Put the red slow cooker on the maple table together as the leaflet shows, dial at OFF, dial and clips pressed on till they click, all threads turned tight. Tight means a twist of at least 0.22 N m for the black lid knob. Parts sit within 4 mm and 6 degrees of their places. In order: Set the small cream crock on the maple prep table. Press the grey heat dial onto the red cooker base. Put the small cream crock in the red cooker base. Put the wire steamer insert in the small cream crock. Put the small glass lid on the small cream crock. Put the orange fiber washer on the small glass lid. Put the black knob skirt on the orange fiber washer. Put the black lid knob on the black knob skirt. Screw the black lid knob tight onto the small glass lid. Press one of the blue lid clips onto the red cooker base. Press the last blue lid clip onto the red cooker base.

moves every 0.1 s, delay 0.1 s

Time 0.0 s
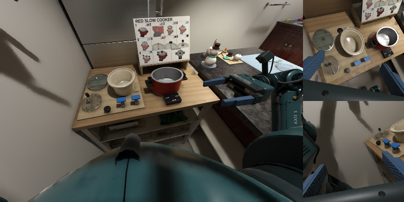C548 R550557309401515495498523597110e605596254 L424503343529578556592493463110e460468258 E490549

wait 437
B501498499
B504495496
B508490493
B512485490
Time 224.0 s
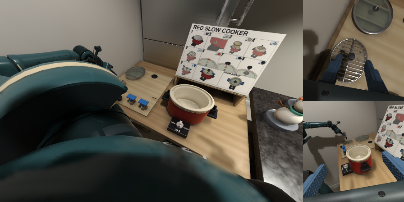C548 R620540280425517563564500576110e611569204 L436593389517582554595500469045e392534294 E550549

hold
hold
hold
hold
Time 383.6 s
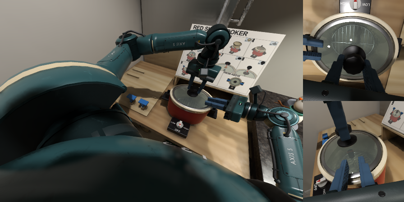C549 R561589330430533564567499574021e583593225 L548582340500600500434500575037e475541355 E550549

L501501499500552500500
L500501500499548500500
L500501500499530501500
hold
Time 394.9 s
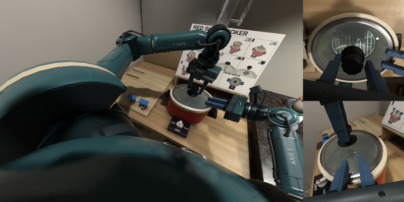C549 R561589330430533564567499574021e583593225 L548582340500600500584500446048e476541355 E550549

L500501501500449500500
L500500501500448500500
L500500501500448500500
L500501501500449500500
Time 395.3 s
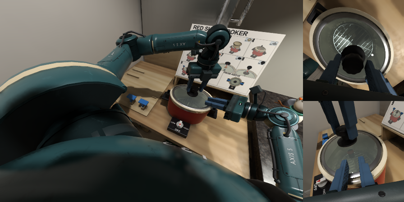C549 R561589330430533564567499574021e583593225 L548582340500600500598500520048e476542355 E550549

L500501501500448500500
L500501501500448500500
L500501501500452500500
L500501501500470500500e500498500
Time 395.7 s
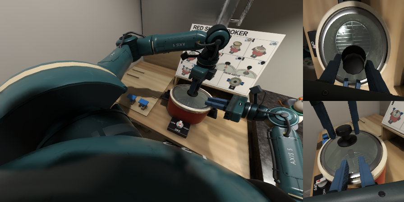C549 R561589330430533564567499574021e583593225 L548582340500600500557500582048e476542355 E550549

hold
L501500500500498500500
L500500500500500500486
L500500501
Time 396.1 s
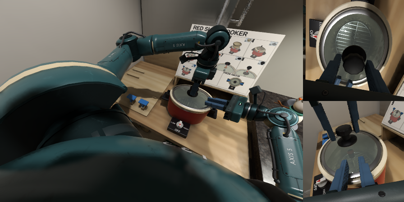C549 R562590330430533564567499574021e583593225 L548582339500600500549499587047e476542355 E550549

hold
hold
hold
hold
L500501501500521500500
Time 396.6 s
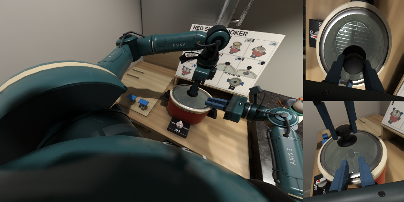C549 R561590330430533564567499574021e583593225 L548582340500600501550499587037e475542355 E550549

L500501501499543500500
L501501501499551501500
L501501501500552500500
L501501501500551500500
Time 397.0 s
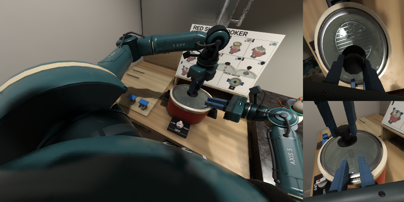C549 R561590330430533564567499574021e583593225 L548582339500600500594500534037e476542355 E550549

L501501501500551500500
L501501501500552500500
L502500501500551500500e501497500
L502500501500551500500
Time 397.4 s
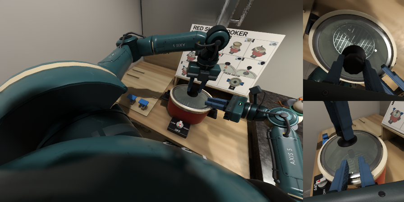C549 R561590330430533564567499574021e583593225 L547582339500600500591500459037e476542355 E550549

L502501501500552500500
L502501501500552499500
L503501501500551499500
L503500501499552500500
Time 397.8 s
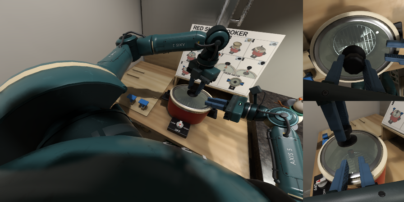C549 R561589330430533564567499574021e583593225 L547582340500600501537501407037e475542355 E550549

L503500500499552500500
L503501500499551499500
L503501500499552499500
L503501499499552499500e500498500
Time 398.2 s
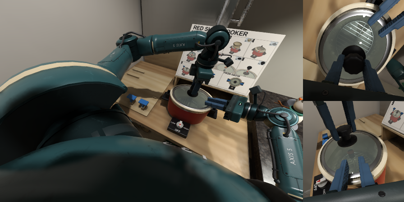C549 R561589330430533564567499574021e583593225 L547582340499600501462500408037e476542355 E550549

L503501499499552499500
L503501499499552500500
L503500499499552500500
L502500499499552500500
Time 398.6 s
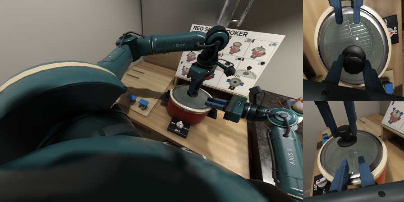C548 R562590330430533564568499574021e583594225 L548583341500600501408500461037e476542356 E550549

L502500498499552500500
L502500498499552500500
L502500498499551500500
L501500499499552500500
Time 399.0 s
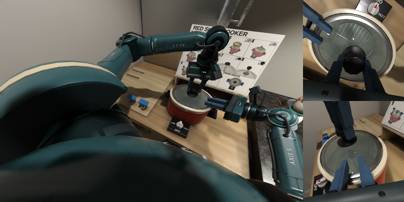C548 R562590330430533564567499574021e583594225 L548583340500600501407500536037e476543356 E550549

L501500499499552500500
L501500499499552501500e502498500
L501500499500551500500
L501500499500552500500
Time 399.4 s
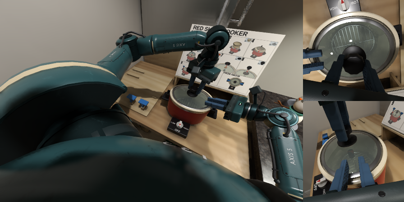C549 R561590330430532564567499574021e583594225 L548582340500600500458500591037e475542355 E550549

L501500499500549500500
L500500500500530500500
L500500500500511500500
hold
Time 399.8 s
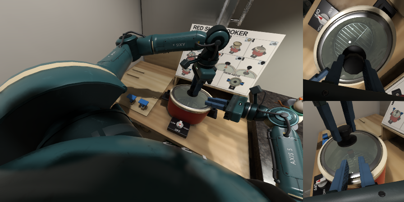C549 R561589330430533564567499574021e583593225 L548582340500600500504500600037e475542355 E550549

hold
L500500500500500500511
hold
hold
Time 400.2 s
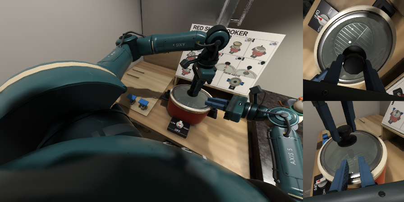C549 R561589330430533564567499574021e583593225 L548582339500600500504500600048e475542355 E550549

hold
L501501501500496500500
L501501501500478500500
L500501501500459500500
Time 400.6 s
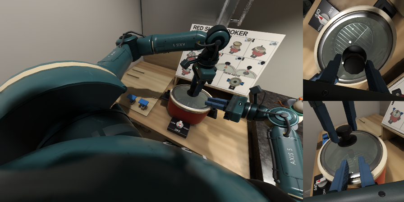C549 R561589330430533564567499574021e583593225 L548582340500600501490499600048e476542355 E550549

L500501501500451500500e500498500
L500501501500449500500
L500500501500448500500
L500501501499448500500
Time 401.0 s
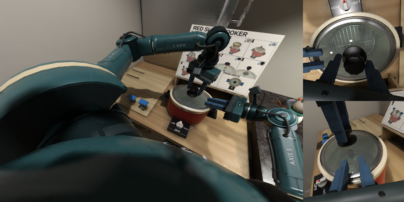C548 R562590330430533564568499574021e583594225 L548583340500600501425499566048e476542356 E550549

L500501501500449499500
L500501501500449500500
L500500500500449500500e501498500
L501500500500449500500
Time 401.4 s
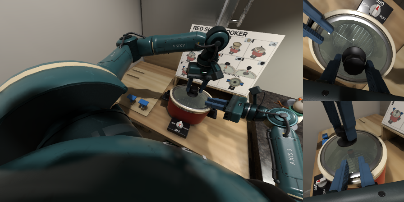C548 R562590330430533564568499574021e583594225 L548583340500600500400500495048e476543356 E550549

L501500501500449500500
L500501501500449500500
L500501501500449499500
L500500501500449499500
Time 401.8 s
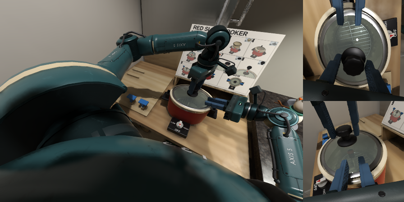C549 R561589330430533564567499574021e583593225 L548582340500600500432500427048e476542355 E550549

L500500501500448500500e501496500
L500501501500448500500
L500501501500449500500
L500501501500449500500
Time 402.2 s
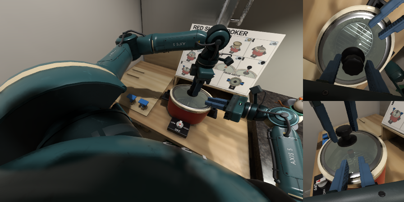C549 R561589330430533564567499574021e583593225 L548582340500600500503500400048e475541355 E550549

L500501501500449500500
L500500501500452500500
L500500501500470500500
hold
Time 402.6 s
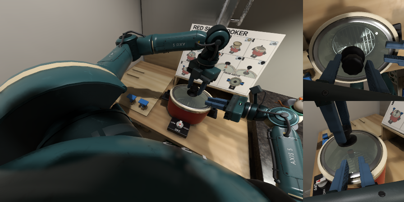C549 R561589330430533564567499574021e583593225 L548582340500600500562500422048e475541355 E550549

hold
L501501500500500500486
hold
hold
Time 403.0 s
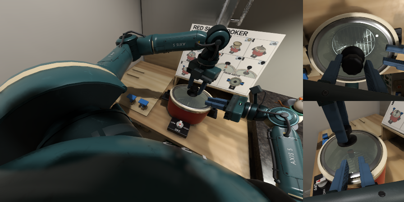C549 R561589330430533564567499574021e583593225 L548582340500600501563501423037e475541355 E550549

hold
hold
hold
L501500500499522500500
L501500499499543500500
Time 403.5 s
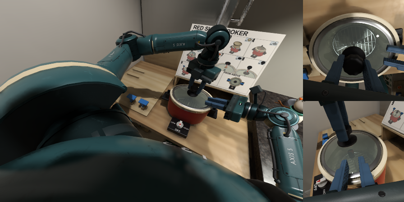C549 R562589330430533564567499574021e583593225 L548582340500600500553500415037e476541355 E550549

L501500499500550500500
L501500500500551500500
L501500500499551500500
L501500500499550500500
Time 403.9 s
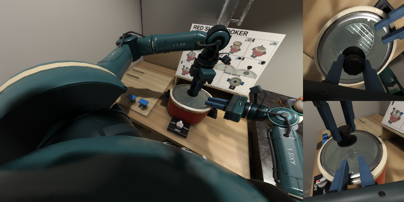C549 R561589330430533564567499574021e583593225 L548582340500600501481501402037e476542355 E550549

L501500500499550500500e500498500
L501500500499551500500
L501500500499550500500
L501501500499551500500
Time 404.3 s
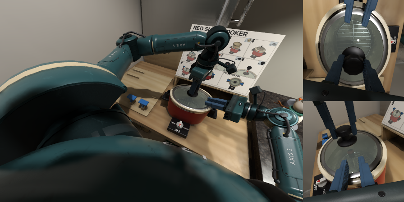C549 R561590330430533564567499574021e583593225 L548583340500600501419500442037e476542355 E550549

L501501500499551500500
L501501500499550500500
L501501500500551500500
L502501501500549500500
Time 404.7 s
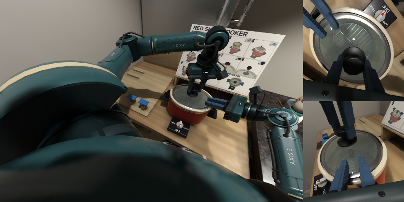C549 R562590330430533564567499574021e583593225 L548583340500600501401500513037e475542355 E550549

L502501501499541500500
L502501500499533500500e501497500
L502501500500529500500
L502500501500527500500
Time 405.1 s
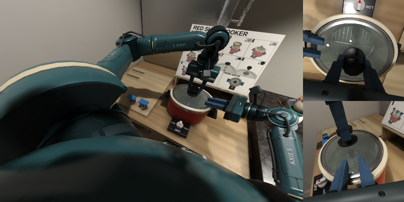C549 R561589330430533564567499574021e583593225 L547583340500600500421500562037e476541355 E550549

L502500500500517500500
hold
L502500500500502499500
hold
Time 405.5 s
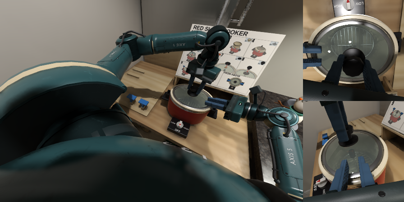C549 R562589330430533564567499574021e583593225 L547582340499600501431499573037e476541355 E550549

hold
L503500500499500499513
hold
L501501500500500500500
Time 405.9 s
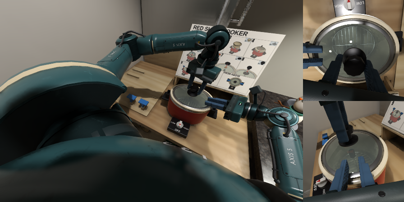C549 R562589330430533564567499574021e583593225 L548582339500600500432500573050e476541355 E550549

hold
R499506500498500499539 L499498501500500500505
R504497495 L500486501
R510484489 L498474501499499500500
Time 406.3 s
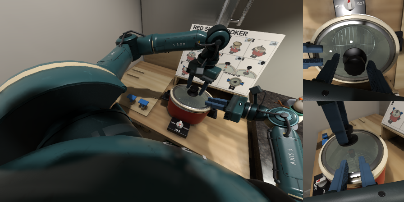C549 R562589329430534563567500574031e583593224 L548580340500600500432500573055e476540355 E550549

R515468482500502500500e512495491 L490473501497494501500e493486501
R516462477500504500500e513496486 L479480502495489502500e481484502
R513460475500506500500e514496484 L472491503493485502500e472490502
R511458475501507501500 L470497504492484502500
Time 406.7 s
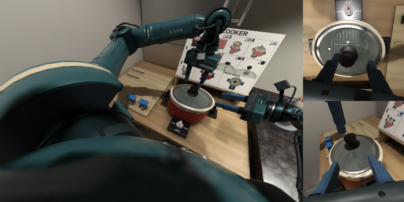C548 R571572319434534567572500570060e591590218 L543570340499600493422503563055e471533355 E550549

R511461472501508501500 L470500503491484502500
R512466467501508501500 L470500503491484502500
R513477460501508501500 L470500503491483502500
R514488457501508501500 L470500503492483502500
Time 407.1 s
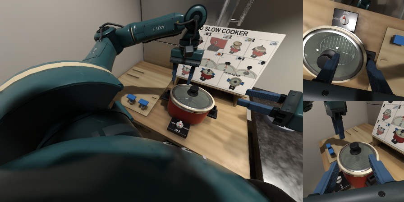C548 R576558305443532576580500560060e597589206 L530569341500598480409508540055e457535354 E550549

R512495462501506500500 L470500503492484502500
R509499470501504500500e498506473 L470500503491484502500
R505501484500502500500 L471500504491484502500
L471499504491484502500
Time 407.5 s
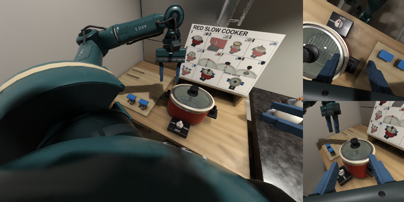C548 R581556292449531580584500554060e597591194 L517569342504595468402510516055e442536351 E550549

L471499504492484502500
L471499504492484502500
R500500500 L471500503491484502500
L472501504491483502500
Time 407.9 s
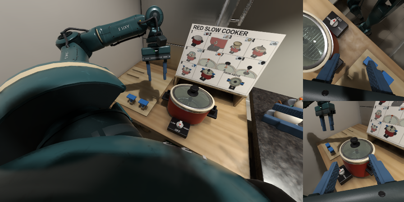C548 R581556292448531580584500554060e597591194 L504569344511590458401508490055e428536344 E550549

L474503504492483501500
L476506503492484500500
L479509503492484500500
L481511503492484499500
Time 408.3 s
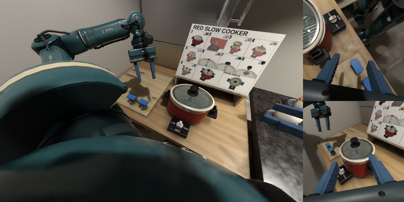C548 R581556292448531580584500554060e597591194 L493571345522584451407504465055e416535335 E550549

L483514503492483498500
L486517503493483497500
L489521503493483497500
L492523502493484496500
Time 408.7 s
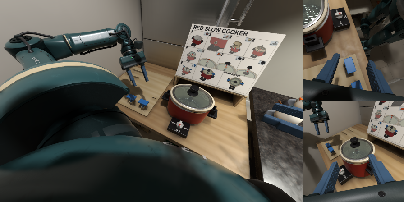C548 R581556292448531580584500554060e597591194 L487579347539577450419503442055e408534326 E550549

L493526502494484495500
L494527502494483495500
L495528503494483495500
L496528503494484495500
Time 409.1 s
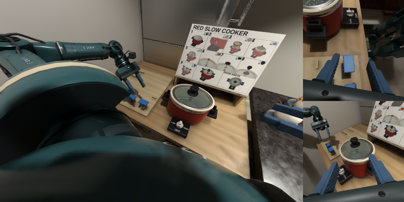C548 R581556292448531580584500554060e597591194 L484590348556569455436502423055e403532320 E550549

L496525502495485496500e493503490
L496520502496488497500e495505493
L498511502498493498500e498501497
hold
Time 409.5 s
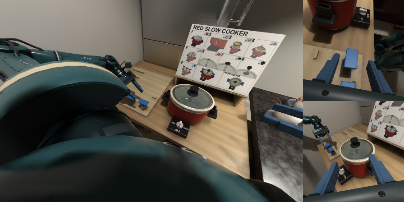C548 R581556292448531580584500554060e597591194 L483599349567563461450500413055e402533318 E550549

hold
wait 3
L500500499
hold
L500500499
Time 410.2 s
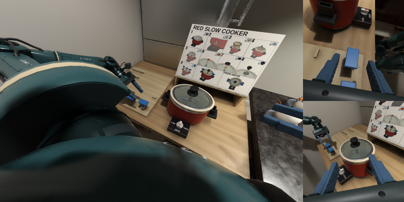C548 R581557292448531580584500554060e597591194 L483599348567563461450500413055e402533318 E550549

hold
hold
L508507496500499499500
L516515491
L517519490
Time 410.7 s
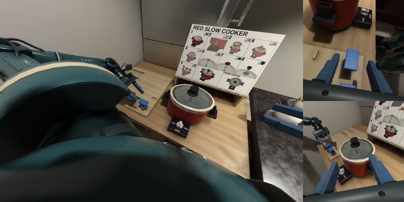C548 R581557292448531580584500554060e597591194 L487602346568563462451500413055e403533319 E550549

L513518493500499500500
L507516496
L502514498
L500509500
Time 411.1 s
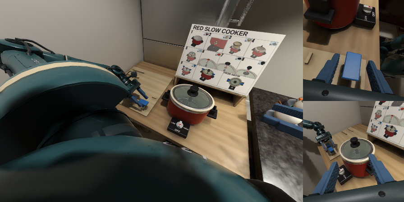C548 R581557292448531580584500554060e597591194 L490610344568563462452500412055e405535323 E550549

hold
hold
hold
L500500500500500500463
hold
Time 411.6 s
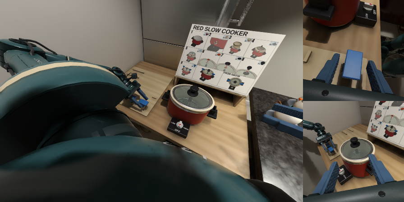C548 R581557292448531580584500554060e597591194 L490610345568563463452500412049e405535323 E550549

hold
hold
hold
hold
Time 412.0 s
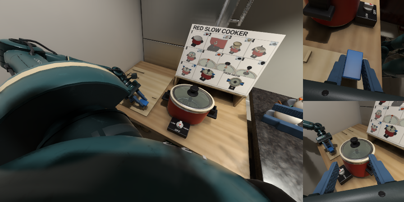C548 R581557292448531580584500554060e597591194 L490610344568563463452500412031e405535323 E550549

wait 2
L501485500
L503470502
L513464511
L525464520500499500500
